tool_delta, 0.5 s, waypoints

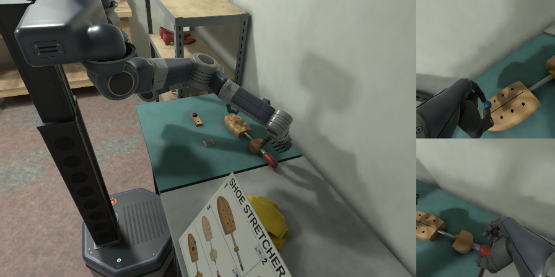R 267 668 751, -31 90 30, 89 16 43, 41, tips 15 18 124, 21 74 125, 4 75 125, -13 75 121, -28 77 110. L 158 688 989, -1 100 1, -89 0 -45, 5, tips 18 -32 107, 18 -60 108, 6 -45 62, -10 -42 56, -22 -42 51. Base. Camera 1556, 3 65 76, 100 -4 0

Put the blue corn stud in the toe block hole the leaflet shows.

R500500500500500500501t500499500i500501500m500500500r500500500l500500500 L509483514501500500495t500496497i501507497m500501500r500500500l501501501 B500500500
